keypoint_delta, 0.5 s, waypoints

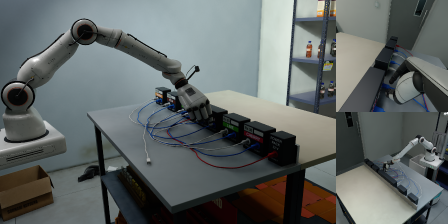R 165 429 1297, 35 92 18, 37 4 -93, 8, tips 21 46 177, 22 87 178, 9 62 103, -14 58 92, -31 56 82. Base. Camera 492, -1 28 96, 100 4 0

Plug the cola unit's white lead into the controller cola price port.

R433460467520500464500500469t500500500i500500500m500500502r500499501l501499503 B500500500
